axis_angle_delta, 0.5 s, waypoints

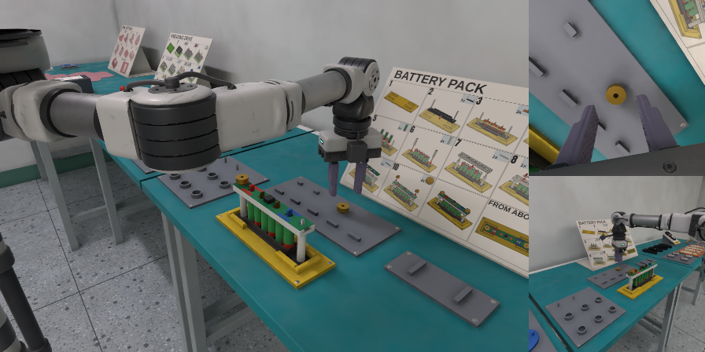R 740 -283 58, 1 0 -100, 89 -46 1, 42. Base. Camera 230 -702 409, 53 72 -45, 80 -59 -1

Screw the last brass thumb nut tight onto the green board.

position: -0.1 0.0 -3.7; rotation: -0.01 0.03 -1.00 1.6
base: 0.0 0.0 0.0
